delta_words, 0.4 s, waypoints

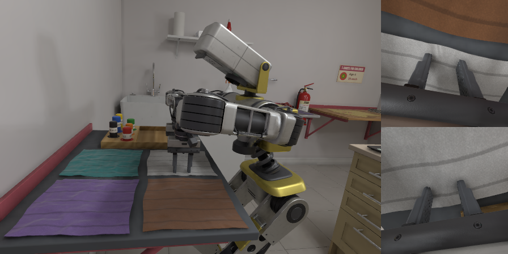R -35 349 935, 0 100 0, -99 0 -13, 40. L -8 349 741, 0 100 0, -99 0 -13, 40. Base. Camera 363, 2 25 97, 100 -6 0

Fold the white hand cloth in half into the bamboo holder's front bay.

R left 1 down 1 tipaway 0 close 5 L down 1 tipaway 0 close 6
